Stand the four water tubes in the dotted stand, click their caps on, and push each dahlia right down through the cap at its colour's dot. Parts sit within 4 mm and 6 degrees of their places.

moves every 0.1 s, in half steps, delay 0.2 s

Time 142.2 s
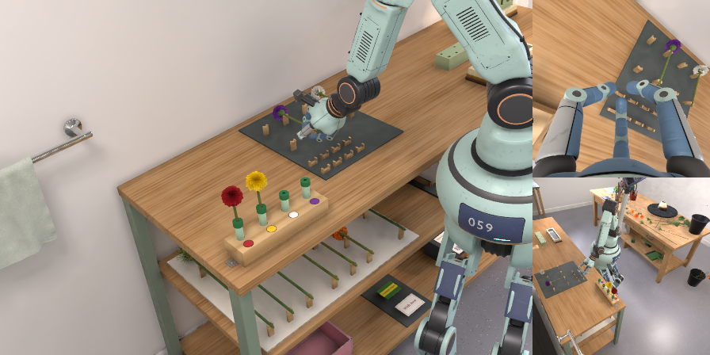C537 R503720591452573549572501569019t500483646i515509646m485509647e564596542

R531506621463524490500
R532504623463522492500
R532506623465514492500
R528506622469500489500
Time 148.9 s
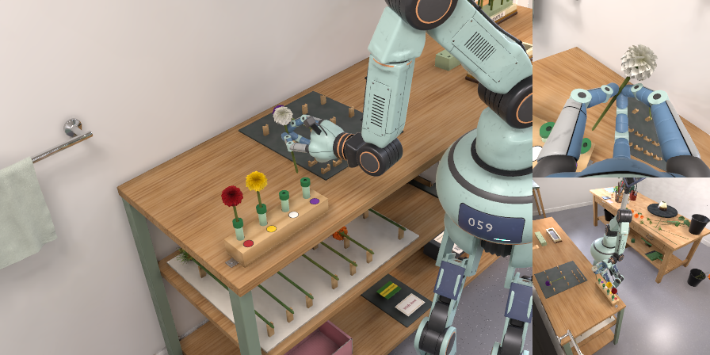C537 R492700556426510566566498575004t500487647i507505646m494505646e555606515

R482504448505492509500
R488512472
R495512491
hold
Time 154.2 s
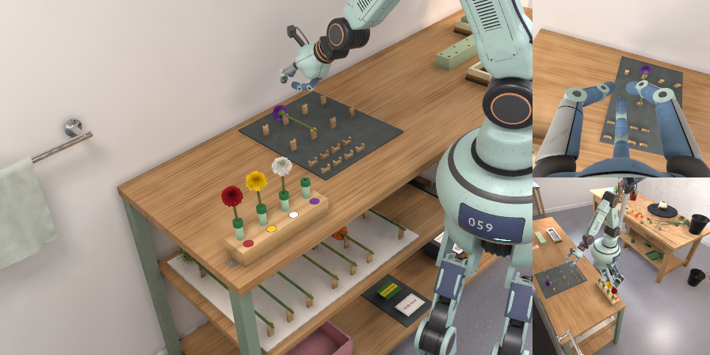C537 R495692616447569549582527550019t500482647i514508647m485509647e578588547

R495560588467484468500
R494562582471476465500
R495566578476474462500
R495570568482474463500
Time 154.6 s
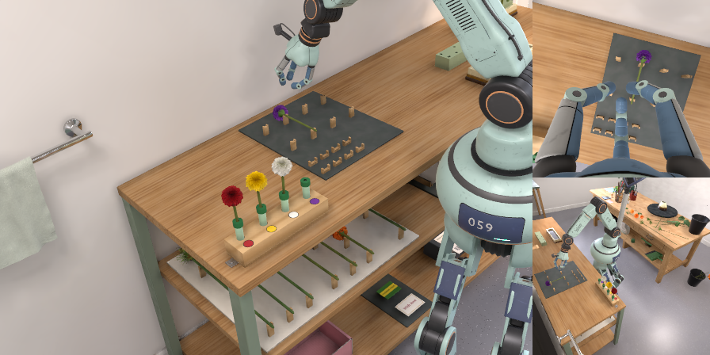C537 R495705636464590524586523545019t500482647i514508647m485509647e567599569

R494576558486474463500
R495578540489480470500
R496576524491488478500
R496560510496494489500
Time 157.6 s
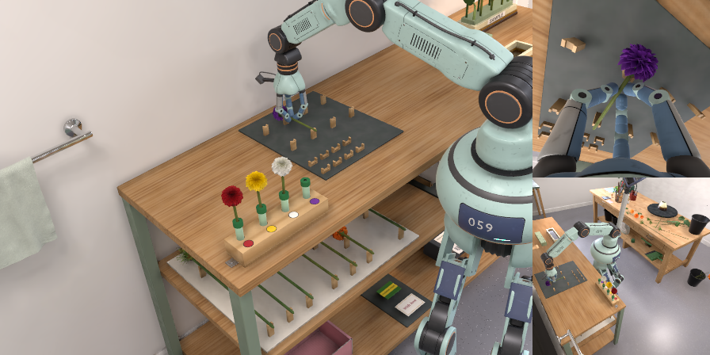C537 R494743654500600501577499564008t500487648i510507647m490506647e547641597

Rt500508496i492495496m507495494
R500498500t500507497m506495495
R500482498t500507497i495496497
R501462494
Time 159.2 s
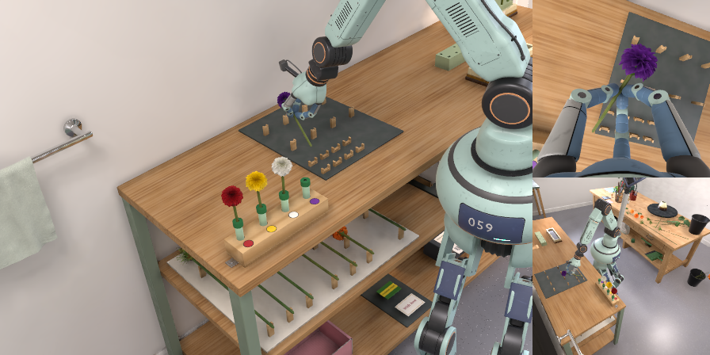C537 R497717612458582539584518552004t500488647i508505646m494505646e564597555

R505466393546504526500
R505468397549502524500
R502470403551500521500
R501472407551502521500
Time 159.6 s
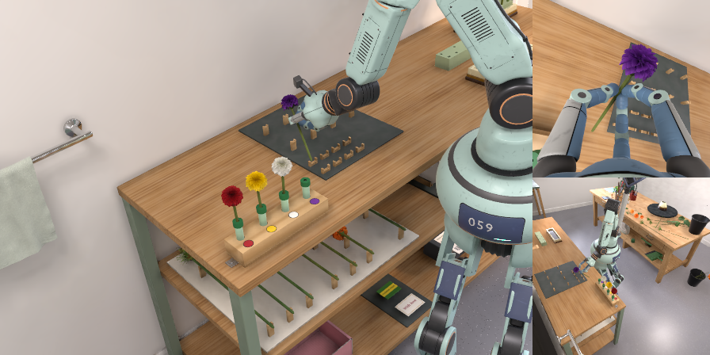C537 R498710592446559560580514558003t500487647i507505645m494505646e565595536

R500476413551502521500
R500478417547502520500
R501482419538498516500
R503488423526496512500
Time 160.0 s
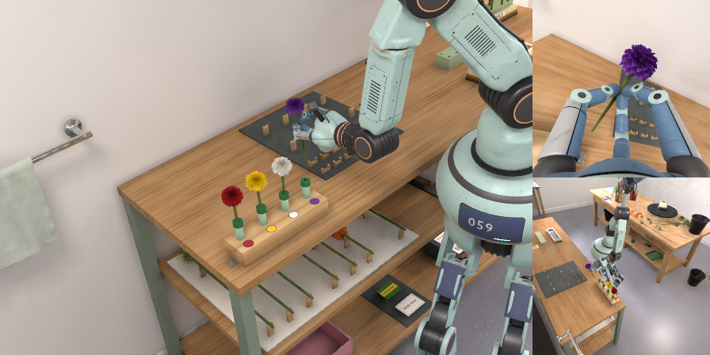C537 R500702569439519577579505561003t500488647i507505645m494505646e556605518

R499500445515494509500
R499510471
R498512489
R498506498
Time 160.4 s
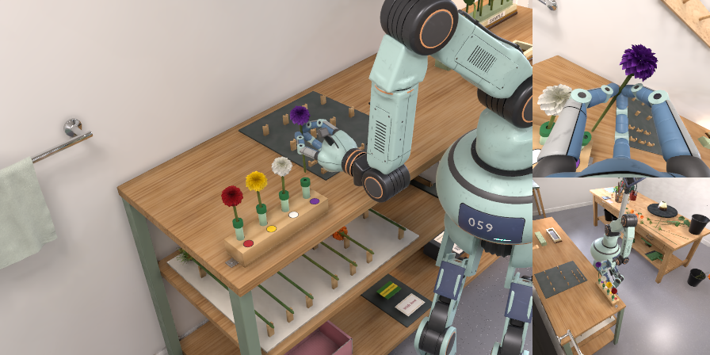C537 R500698554437498577578500563003t500488647i507505645m494505646e553614504

hold
R500500500
hold
R500500500502500500500
hold
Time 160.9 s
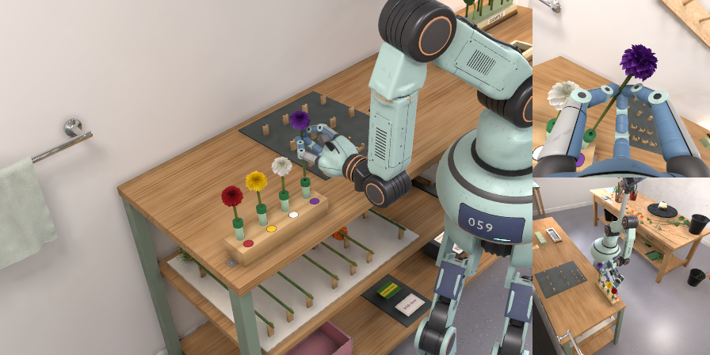C537 R500700552436497577577500564003t500488647i507505645m494505646e552616503

hold
R500510500
R500518502500500498500
R498518500
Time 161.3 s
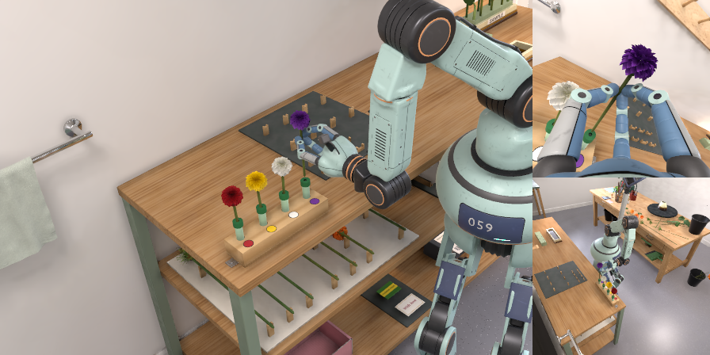C537 R500700552436496577577500564003t500488647i507505645m494505646e552616503

R498514500
R500508500
hold
hold
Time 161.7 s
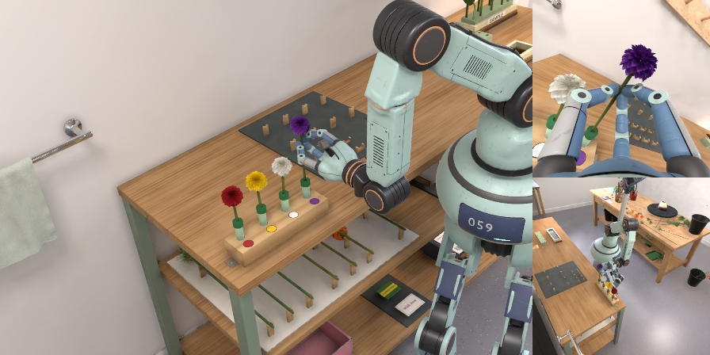C537 R500704552436496577577499564003t500488647i507505645m494505646e549619502

R500512500
R500528500
R500542500
R500550500
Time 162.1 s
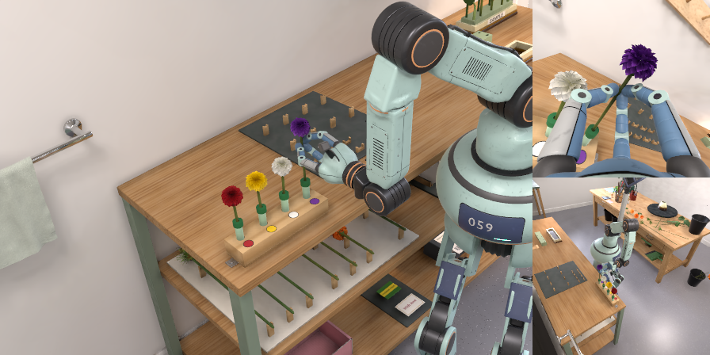C537 R500705552436496577577499564003t500488647i507505645m494505646e549620501

R500552500
R500552500
R500544500
R502536502500500500500
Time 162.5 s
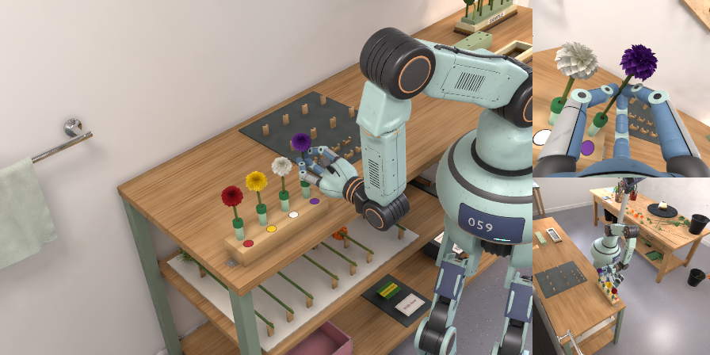C537 R500716552436496577577499564003t500488647i507505645m494505646e543630499

R500524502t500507497i496497498m505496497
R500514500
R500506500500500500500
hold
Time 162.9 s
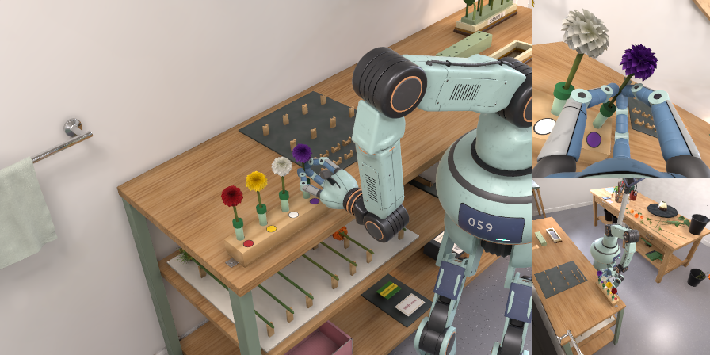C537 R500723552436496577577499564003t500488647i508505645m494505646e540639497

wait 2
R500498500t500505498i496497498m504496497
R500496498t500501499i501499499m499499499
R503496496t500496500i506502501m493502501
R507498493t500495500i507503501m491503501
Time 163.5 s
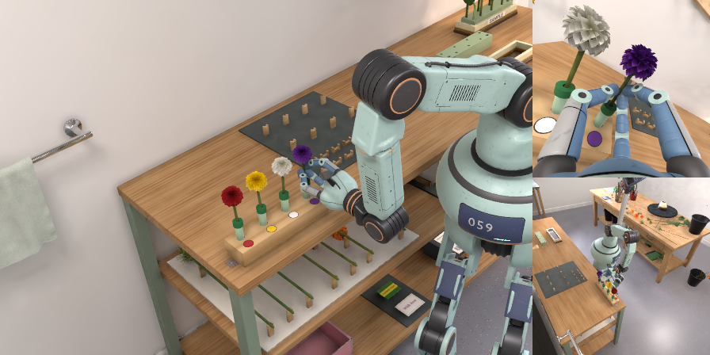C537 R500723552436496577577499564004t500488647i508506645m494505646e539639497

R513500484t500495500i508503502m491503501
R520498475t500498500i504502501m495502500
R531498462m499501500
R535498457
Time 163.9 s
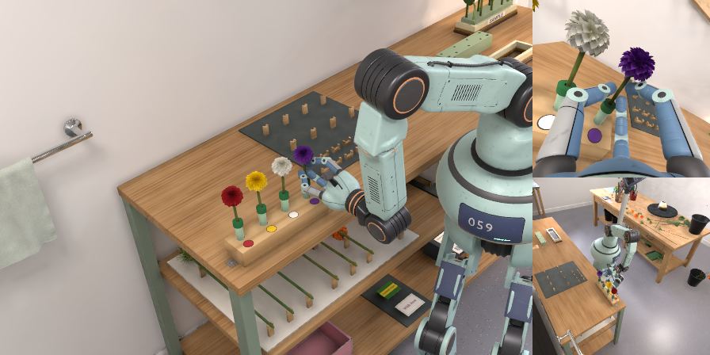C537 R502723550436496577577499564017t500483647i514508646m486508647e541639495

R529498462
R518498475
R510500487
hold
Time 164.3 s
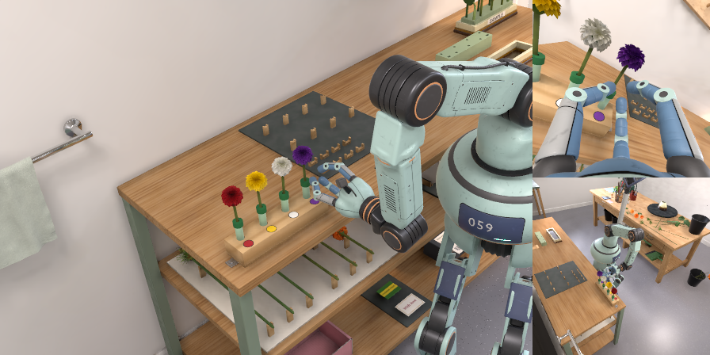C537 R509723542436496577577499564019t500482647i515509647m485509647e546638487

hold
hold
hold
hold
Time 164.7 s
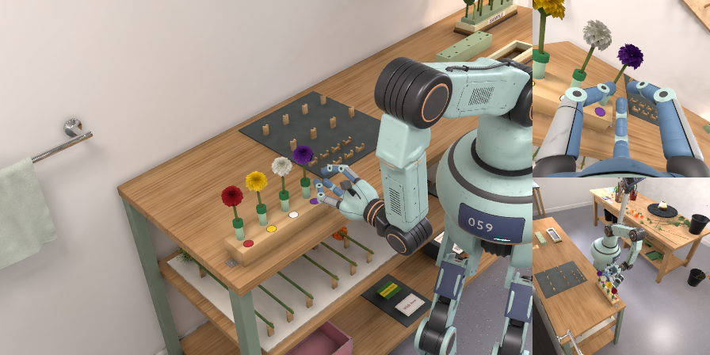C537 R510723540436496577577499564019t500482647i515509647m485509647e548638485

hold
R505488493t500489500i510506500m490506500
R511476486t500477500i520512500m479512500
R515466480t500477500i520512500m479512500
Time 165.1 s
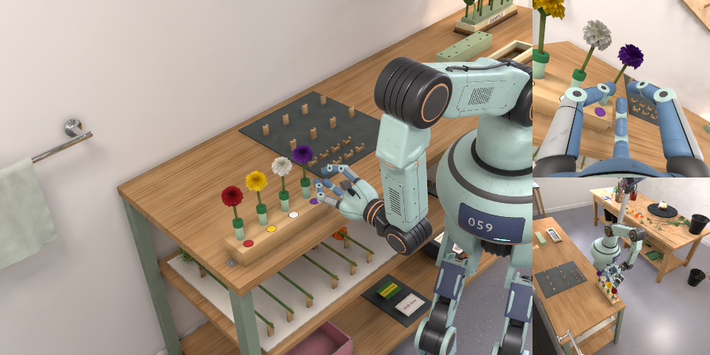C537 R510723540436496577577499564019t500482647i515509647m485509647e548638485

R518462479
R515466480
R512474486
R505488493
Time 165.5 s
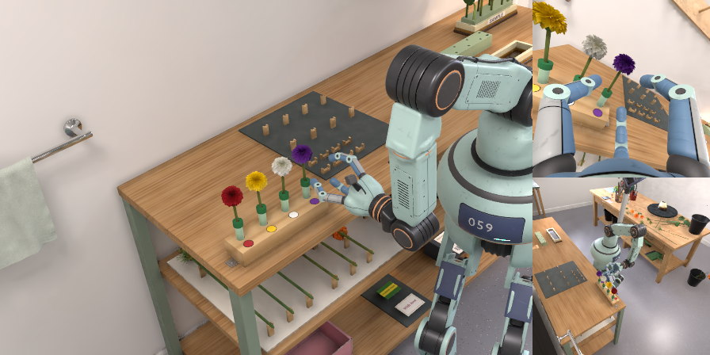C537 R512717537436496577577499564062t500460647i533519647m467520647e553631484

hold
R500500500
hold
hold
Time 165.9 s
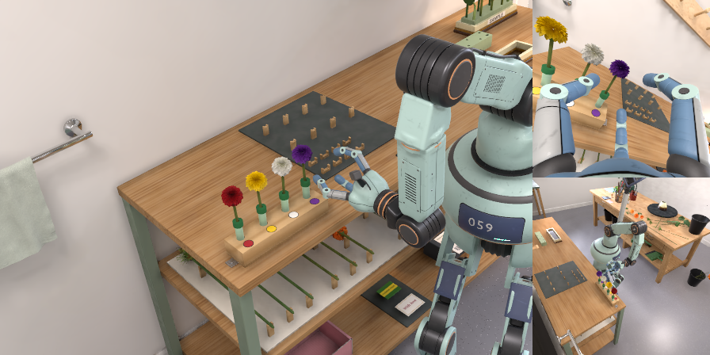C537 R515713535436496577577499564070t500457647i537522647m463522647e556628484

hold
hold
hold
hold
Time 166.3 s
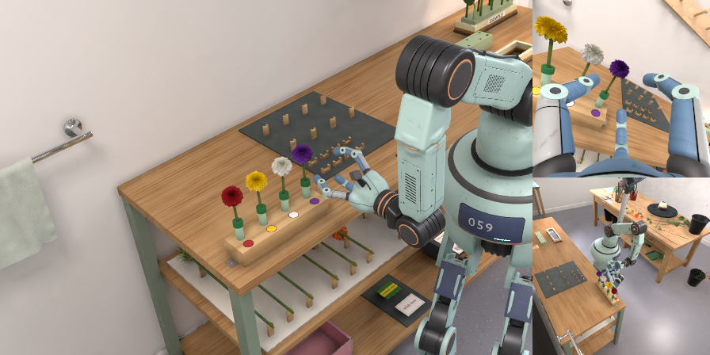C537 R515712535436496577577499564070t500457647i537522647m463522647e556628484

hold
hold
hold
hold
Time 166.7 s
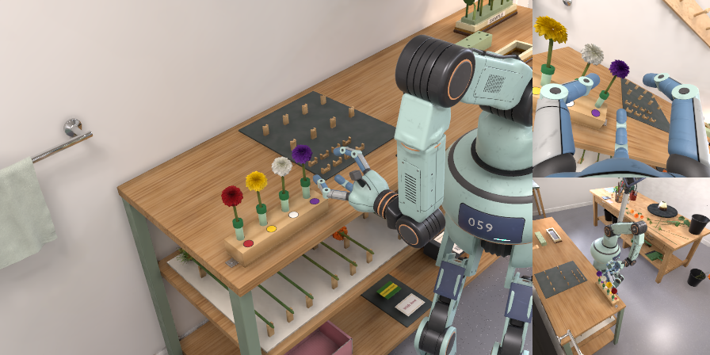C537 R515713535436496577577499564070t500457647i537522647m463522647e556628484

done
